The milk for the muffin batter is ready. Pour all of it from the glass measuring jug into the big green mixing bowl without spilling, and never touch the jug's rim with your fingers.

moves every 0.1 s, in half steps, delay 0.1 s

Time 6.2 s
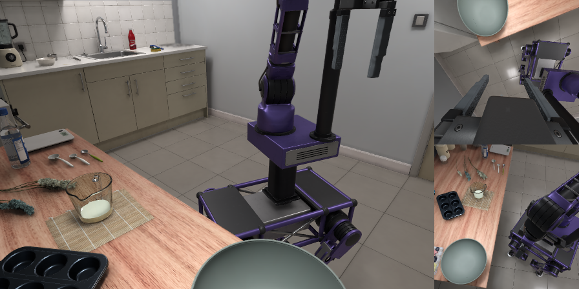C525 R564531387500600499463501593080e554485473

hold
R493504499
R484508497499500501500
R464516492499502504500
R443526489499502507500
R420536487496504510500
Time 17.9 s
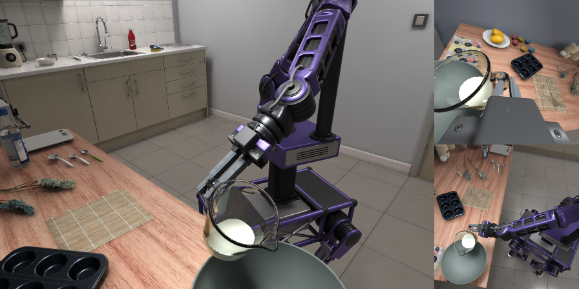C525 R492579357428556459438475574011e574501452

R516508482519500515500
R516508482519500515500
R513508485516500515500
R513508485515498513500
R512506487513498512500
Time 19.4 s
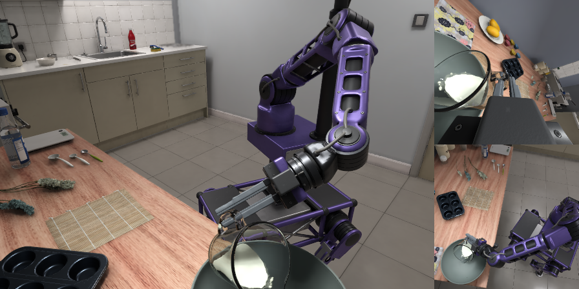C525 R500585348412542479453431556011e579519437

R507498493506498508500
R507498493506500508500
R507498493507500507500
R505498494506500505500
R508498494507500507500
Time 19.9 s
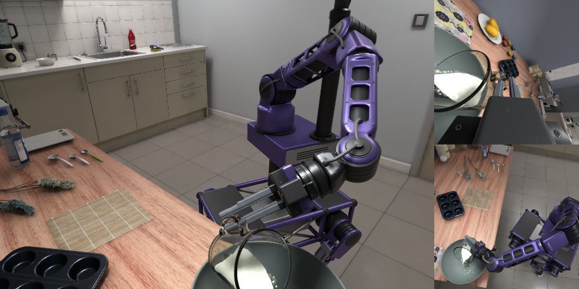C525 R501585346409538481458424550011e580523434

R508498494507500507500
R507496493507500507500
R507498493507500507500
R507496493509500508500
R507494493509500508500
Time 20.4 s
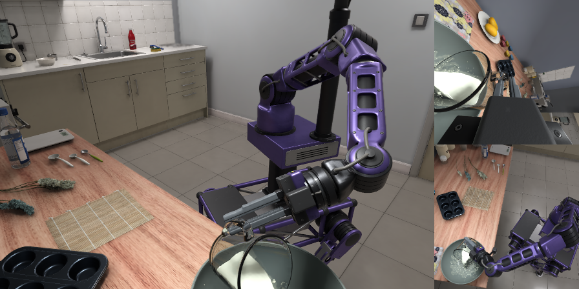C525 R503585344407533484464418544011e580527432

R507494493509500508500
R508494491509500508500
R508494491509500508500
R505494491509500508500
R507492493510498509500
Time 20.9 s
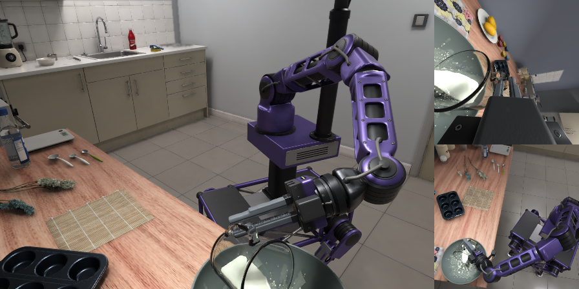C525 R505584342405527487470412536011e580533429

R507492493510498509500
R509490490512500511500
R508490491512500511500
R508490488512500511500
R509486487512500511500
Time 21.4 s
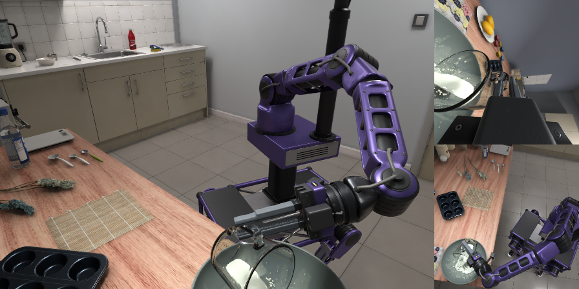C525 R507583339403520490478406526011e581538427

R509488487513500512500
R512488487515498513500
R513488485515498513500
R515488484515500513500
R513490482515500513500
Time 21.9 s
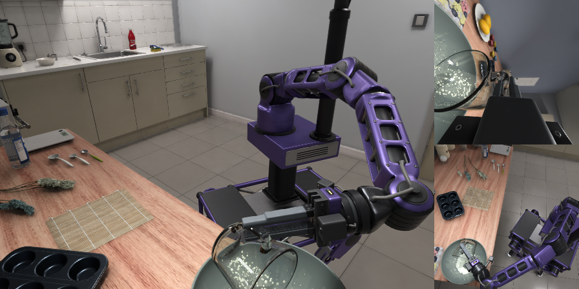C525 R510580336401510491488402513011e580545424

R512492484515500513500
R508492488509500511500
R507494493506500508500
R504496496
hold
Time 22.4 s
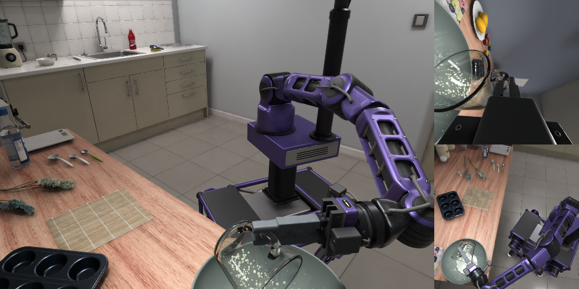C525 R513578332400502492498400503011e578554422

hold
hold
R500498500501500501500
hold
hold
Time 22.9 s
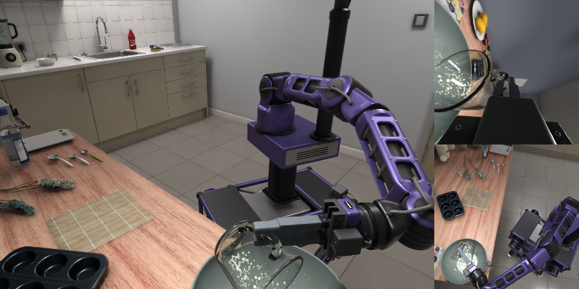C525 R514578332400501492499400502011e578555422

hold
hold
hold
hold
hold
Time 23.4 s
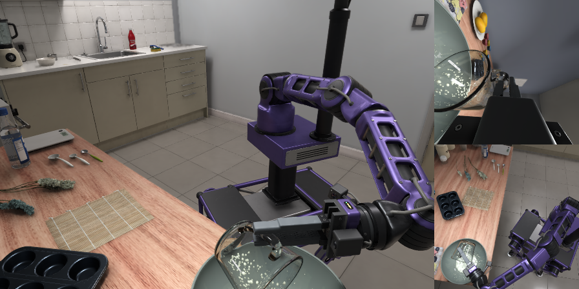C525 R514578332400501492499400502011e578555421

hold
hold
hold
hold
hold
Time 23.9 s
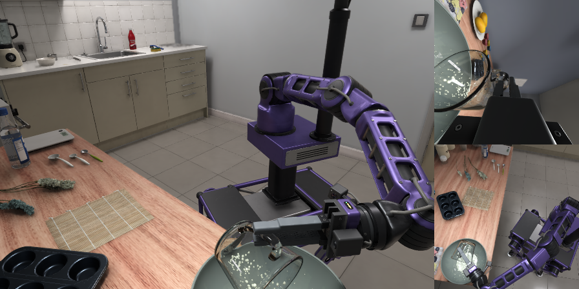C525 R514578332400501492499400502011e578555421

hold
R497498506499500499500
R495498509494500495500
R491496513488500489500
R485494519481500485500
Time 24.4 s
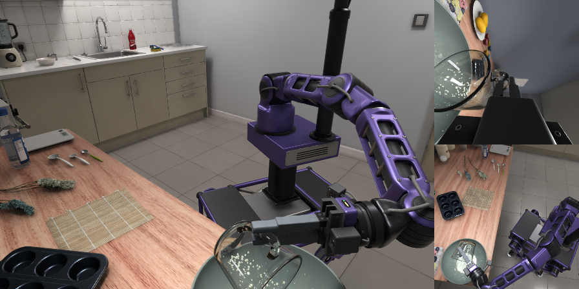C525 R513578333400503492497400504011e578553422

R481492526475502480500
R477490531473502476500
R473486532472504475500
R471482535470504476500
R464482540472506477500
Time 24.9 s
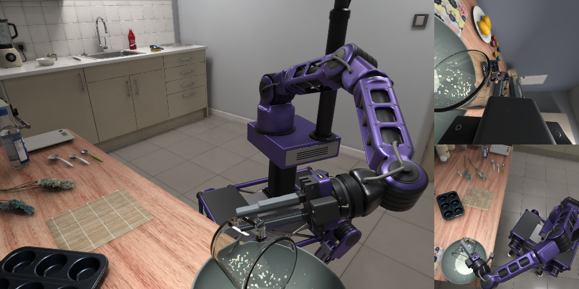C525 R508577338402518490480405524011e579535428

R458482546471506479500
R449482554469508477500
R442484561469508477500
R431488567472510477500
R424492572472512480500
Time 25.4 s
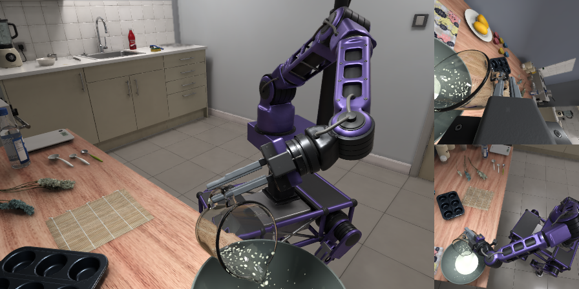C525 R496573351408536488463422551011e576515438

R420496576472512480500
R423500576472512483500
R420502576474512484500
R420504573475512486500
R419506575477512487500
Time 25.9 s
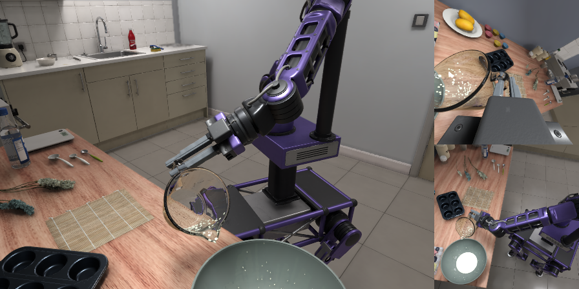C525 R473573372414550485457448574011e567502449

R419508575477512487500
R419510572477512487500
R419510572475512488500
R419514572474512490500
R419516572474512490500
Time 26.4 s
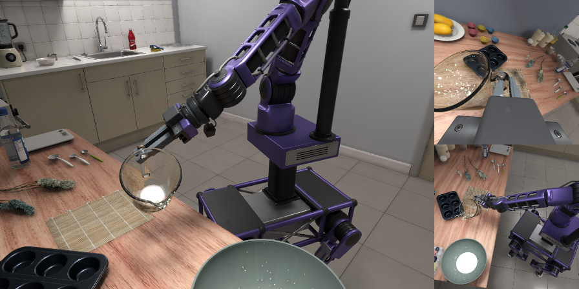C525 R450576392419556482461470587011e559496453

R419520572475514488500
R420522571475514491500
R418526569474512493500
R421532566474512493500
R421540566475514491500
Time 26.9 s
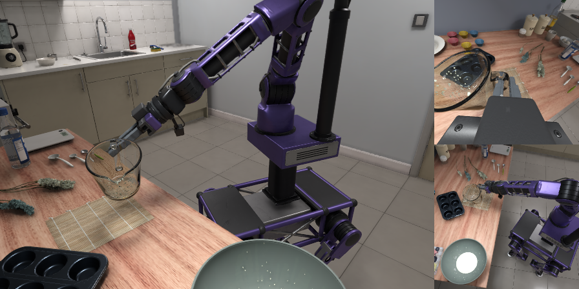C525 R428582411422558478470494595011e549500448

R425546562477512493500
R432558557477510495500
R440570551480510495500
R450580544484508497500e436572461
R462582533489504498500e444576463
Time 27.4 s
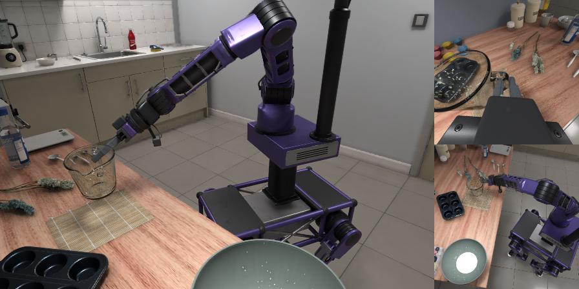C525 R408597427422558475480515597011e531513439

R478576521492502500500e459572468
R487566515493502499500e470562476
R495552506e481548483
R496540504e485538487
R499528501
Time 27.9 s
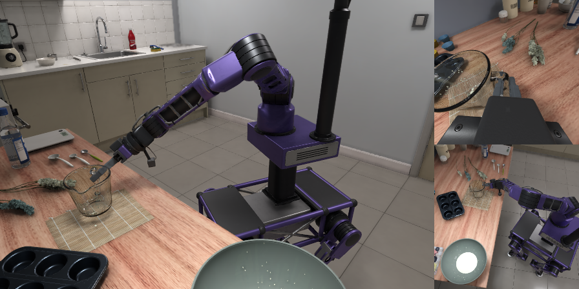C525 R401617433422557474483521596011e521531430

R501520501
R503512500
R503506500
R501504501496502499500
hold
